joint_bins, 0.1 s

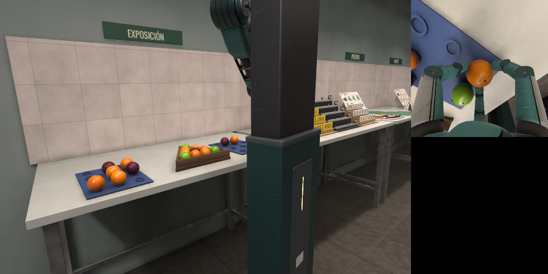R joints 78 40 40 49 -71 93, 285 -495 42, 14 -2 -99, -99 8 -14, 50, tips 0 -33 152, 29 17 152, -29 17 152. Torso joints 797. Base. Camera -437 603 323, 72 -66 -19, -68 -73 -4

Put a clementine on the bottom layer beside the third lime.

128 128 129 128 128 129 59 128 128 128 128 128 128 128 128 128 128 128 128 128
